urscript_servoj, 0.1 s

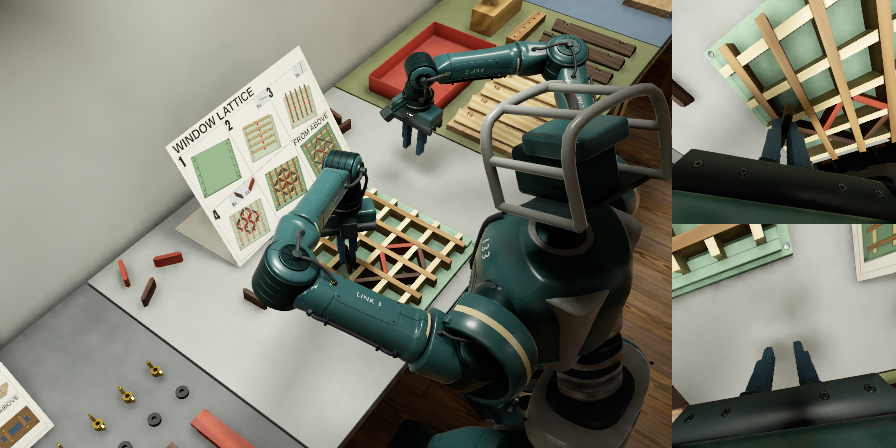R joints 114 54 -111 100 -76 87 -42, 465 -279 78, 0 0 -100, 100 -9 0, 27. L joints 114 24 -107 103 -64 88 29, 390 83 84, -13 12 -98, -69 -72 1, 9. Torso joints 249. Base. Camera -140 805 1161, 41 -53 -74, -80 -60 -1
servoj([1.9967, 0.9457, -1.9368, 1.7478, -1.3320, 1.5127, -0.7344]) # right
rq_move(192) # right
servoj([1.9943, 0.4204, -1.8625, 1.8028, -1.1229, 1.5346, 0.5131]) # left
rq_move(234) # left
set_torso([0.249])
set_base([0.000, 0.000, 0.0000])

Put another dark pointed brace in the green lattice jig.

servoj([1.9976, 0.9466, -1.9361, 1.7471, -1.3305, 1.5137, -0.7356]) # right
servoj([1.9889, 0.3847, -1.8817, 1.7662, -1.1326, 1.5161, 0.4725]) # left
rq_move(255) # left
set_base([0.000, 0.000, -0.0001])
